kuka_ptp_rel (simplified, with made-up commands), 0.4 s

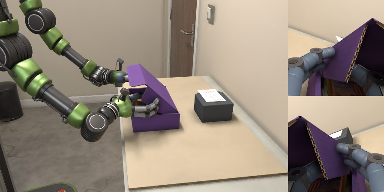R joints 40 -4 60 108 -84 -20, 521 -344 984, 100 -5 -2, -6 -94 -34, 0, tips 0 -3 143, 12 9 146, -12 19 145. L joints -28 16 33 138 -62 -43, 582 -122 982, 89 -46 -2, -43 -84 34, 6, tips 0 6 143, 12 -10 146, -12 -24 145. Torso joints 821. Base. Camera 180 -1100 1389, 34 84 -42, 93 -38 -2

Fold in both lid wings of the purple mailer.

R: PTP_REL {A1 0.04, A2 -0.19, A3 0.23, A4 -0.08, A5 0.14, A6 -0.18}
R: GRIP(0.0)
R: SET_middle({middle_x 0.0, middle_y 0.9, middle_z 0.7})
L: PTP_REL {A1 -0.01, A2 -4.47, A3 7.61, A4 -4.15, A5 4.12, A6 -0.45}
L: GRIP(33.5)
L: SET_thumb({thumb_x 0.0, thumb_y 16.8, thumb_z 1.2})
L: SET_index({index_x 0.0, index_y -11.2, index_z 0.1})
L: SET_middle({middle_x 0.0, middle_y -5.3, middle_z 1.2})
